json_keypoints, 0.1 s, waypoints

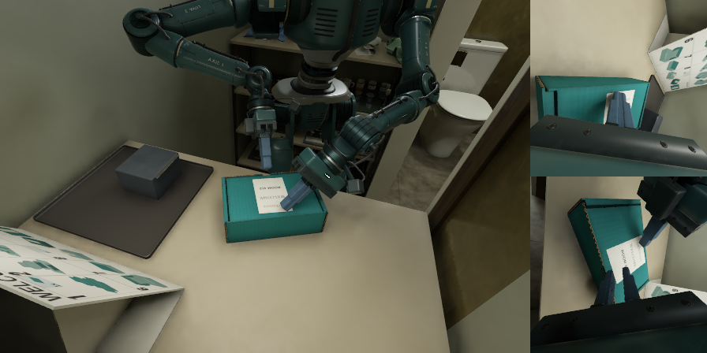R 392 -262 108, 71 -1 -71, 71 0 71, 15. L 513 -236 91, 17 -69 -70, -10 -72 69, 0. Base. Camera 895 -370 529, -73 15 -67, 17 98 4
{"right": {"points": [307.4, -260.5, 192.8, 379.8, -261.4, 95.5, 404.8, -261.6, 120.5]}, "left": {"points": [493.6, -152.9, 175.3, 512.5, -243.2, 97.9, 514.5, -228.8, 84.1]}, "base": [0.0, 0.0, 0.000]}

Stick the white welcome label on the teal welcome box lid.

{"right": {"points": [314.3, -279.2, 212.1, 372.2, -280.4, 104.9, 405.4, -282.0, 131.2]}, "left": {"points": [492.7, -153.5, 170.3, 511.7, -243.1, 92.2, 513.6, -228.6, 78.6]}, "base": [0.0, 0.5, 0.000]}
